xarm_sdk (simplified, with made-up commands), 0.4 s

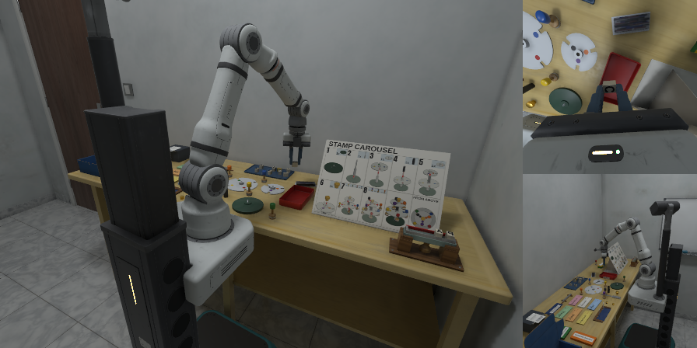R 521 -93 161, 0 1 -100, 44 -90 -1, 23. Base. Camera -461 -494 518, 81 46 -37, 50 -86 1
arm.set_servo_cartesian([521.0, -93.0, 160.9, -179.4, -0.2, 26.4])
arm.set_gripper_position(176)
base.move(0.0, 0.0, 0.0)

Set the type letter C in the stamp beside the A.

arm.set_servo_cartesian([460.5, -199.9, 155.2, -179.5, 0.4, -7.2])
arm.set_gripper_position(0)
base.move(0.2, 0.0, 0.0)
